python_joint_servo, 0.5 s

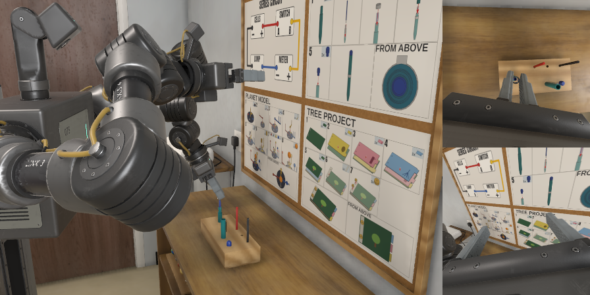R joints 97 44 -48 137 -63 -29 -52, 509 -103 486, 73 68 -7, 68 -72 13, 110. L joints 119 14 -120 133 -67 -19 25, 483 146 135, 47 1 -88, 1 -100 0, 13. Torso joints 671. Camera 424 -907 540, 6 97 -24, 100 -7 -1
right.servo_j([1.693, 0.772, -0.830, 2.383, -1.101, -0.498, -0.902])
right.gripper.move(0.110)
left.servo_j([2.071, 0.250, -2.090, 2.317, -1.174, -0.328, 0.434])
left.gripper.move(0.013)
torso.move(0.671)

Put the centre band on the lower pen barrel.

right.servo_j([1.692, 0.773, -0.829, 2.384, -1.100, -0.498, -0.903])
left.servo_j([2.024, 0.245, -2.106, 2.306, -1.170, -0.379, 0.432])
left.gripper.move(0.000)
